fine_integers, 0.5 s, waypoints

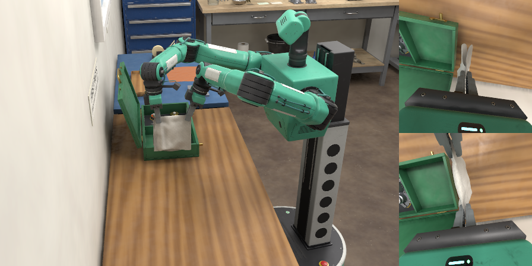R 652 4 225, -7 1 -100, 13 99 0, 4. L 532 20 227, 38 -6 -92, 14 99 -1, 4. Base. Camera 913 1647 1064, -22 -85 -48, -97 26 -1
65250,364,22505,-2019,-30646,-44,395,53235,2040,22681,1902,27410,-492,378,0,0,0

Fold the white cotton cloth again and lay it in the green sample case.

64835,-9387,22263,-2016,-30616,-30,173,52913,-7661,22414,1912,27379,-535,149,-5,-14,-1
